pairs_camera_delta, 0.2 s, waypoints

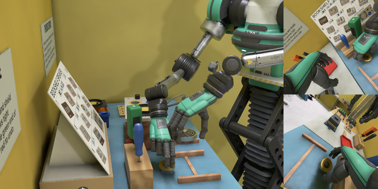R 82 211 1137, 2 95 30, 13 29 -95, 64, tips 15 7 125, 24 86 126, 6 86 126, -10 40 66, -21 39 59. L 131 112 945, 2 95 30, 99 -5 9, 56, tips 15 -11 124, 21 -82 125, 4 -82 125, -13 -83 122, -28 -84 109. Base. Camera 593, -2 -95 -30

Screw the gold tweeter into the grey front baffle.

R: position x=+1 y=+1 z=+0 rotation rx=-0.2 ry=-0.3 rz=+0.1 grip=+1 thumb thumb_x=+0 thumb_y=+0 thumb_z=+0 index index_x=+0 index_y=+0 index_z=+0 middle middle_x=+0 middle_y=+0 middle_z=+0 ring ring_x=+0 ring_y=+0 ring_z=+0 little little_x=+1 little_y=+0 little_z=+0 | L: position x=+0 y=+0 z=+0 thumb thumb_x=+0 thumb_y=+0 thumb_z=+0 middle middle_x=+0 middle_y=-1 middle_z=+0 ring ring_x=+0 ring_y=+1 ring_z=+0 little little_x=+0 little_y=+0 little_z=+0 | base forward=+0 left=+0 turn_left=+0.0
